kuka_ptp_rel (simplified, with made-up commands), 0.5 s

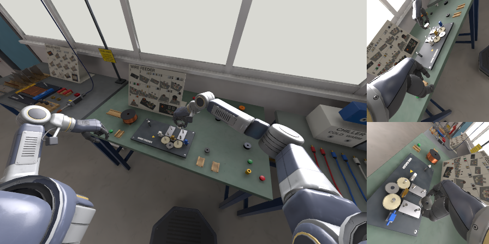R joints 11 70 -79 62 83 -55 -26, 562 70 95, 0 0 -100, 34 94 0, 20, tips 15 23 124, 16 71 125, 6 45 63, -10 42 56, -22 42 51. L joints 88 57 -62 83 86 -95 -64, 402 439 132, 0 0 -100, -62 78 0, 11, tips 14 -28 124, 15 -66 125, 6 -43 74, -10 -40 66, -21 -40 59. Torso joints 631. Base. Head 6 49. Camera 112 9 639, 65 6 -75, 10 -100 0

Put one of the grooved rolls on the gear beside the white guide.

R: PTP_REL {A1 -9.10, A2 -1.36, A3 -1.10, A4 -0.10, A5 0.59, A6 1.14, A7 -2.24}
R: GRIP(4.3)
L: PTP_REL {A1 -0.02, A2 -0.05, A3 -0.06, A4 0.08, A5 -0.08, A6 0.07, A7 0.06}
L: GRIP(11.5)
